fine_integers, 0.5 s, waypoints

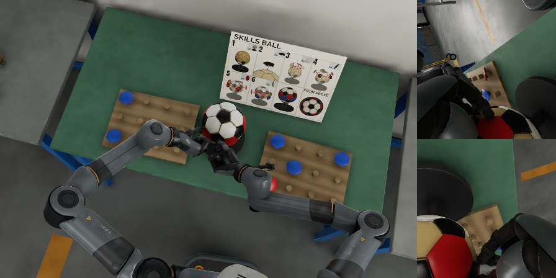R 545 98 980, 82 57 -1, -32 45 -83, 4, tips 16 32 123, 25 61 124, 6 44 75, -13 40 66. L 573 149 973, 71 -48 -51, 67 68 30, 20, tips 16 -21 123, 26 -71 125, 6 -45 65, -13 -42 58. Base. Camera 103 66 2334, 32 5 -95, 14 -99 0
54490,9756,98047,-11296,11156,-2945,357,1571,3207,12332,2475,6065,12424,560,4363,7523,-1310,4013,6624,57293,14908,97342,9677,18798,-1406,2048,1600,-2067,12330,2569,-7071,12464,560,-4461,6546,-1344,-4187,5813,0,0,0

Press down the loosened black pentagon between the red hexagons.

54748,9797,98125,-11492,12005,-2123,279,1693,3289,12336,2473,6073,12423,560,4361,7334,-1310,4013,6524,57337,14839,97314,9685,18804,-1424,546,1701,-2975,12141,2469,-6373,12362,560,-4458,6409,-1341,-4272,5763,-3,0,-2
